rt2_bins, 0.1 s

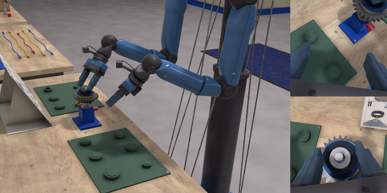R 545 -192 178, 63 22 -74, 32 -95 -1, 56. L 485 -10 181, 44 -50 -75, -75 -66 0, 94. Base. Camera 1062 1208 782, -46 -79 -40, -87 49 3

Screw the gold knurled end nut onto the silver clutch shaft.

0 119 125 136 128 128 128 102 128 128 128 128 128 128 0 128 128 128
